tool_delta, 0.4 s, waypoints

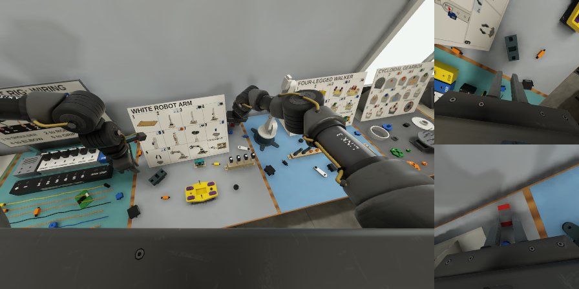R 95 640 610, -11 91 40, 99 9 6, 23. L -325 527 256, 0 100 0, 46 0 -89, 19. Base. Head 0 55. Camera 1473, 0 82 57, 100 0 0

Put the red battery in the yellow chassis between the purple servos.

R496517435501500499477 L500500500500500500500 B500500500
